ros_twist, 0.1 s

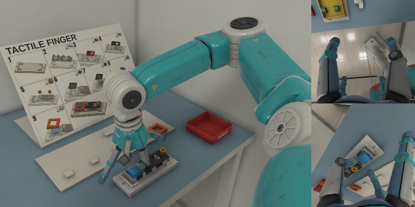R 311 -472 62, -8 -15 -99, 77 -64 4, 32, tips 0 -23 123, 96 0 108, 0 23 124, -96 0 108. L 416 -49 260, 0 0 -100, 0 -100 0, 126, tips 0 73 123, 73 0 123, 0 -73 123, -73 0 123. Camera 208 36 536, 10 -85 -51, -99 -14 4

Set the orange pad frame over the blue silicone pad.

right_twist: {linear: {x: -0.025, y: -0.173, z: 0.022}, angular: {x: 0.07, y: -0.04, z: -1.04}}
right_gripper: {position: 0.055}
right_thumb: {thumb_x: 0.000, thumb_y: 0.000, thumb_z: 0.000}
right_index: {index_x: 0.000, index_y: 0.000, index_z: 0.000}
right_middle: {middle_x: 0.000, middle_y: 0.000, middle_z: 0.000}
right_ring: {ring_x: 0.000, ring_y: 0.000, ring_z: 0.000}
left_twist: {linear: {x: 0.000, y: 0.000, z: 0.000}, angular: {x: 0.00, y: 0.00, z: 0.00}}
left_gripper: {position: 0.126}
left_thumb: {thumb_x: 0.000, thumb_y: 0.000, thumb_z: 0.000}
left_index: {index_x: 0.000, index_y: 0.000, index_z: 0.000}
left_middle: {middle_x: 0.000, middle_y: 0.000, middle_z: 0.000}
left_ring: {ring_x: 0.000, ring_y: 0.000, ring_z: 0.000}
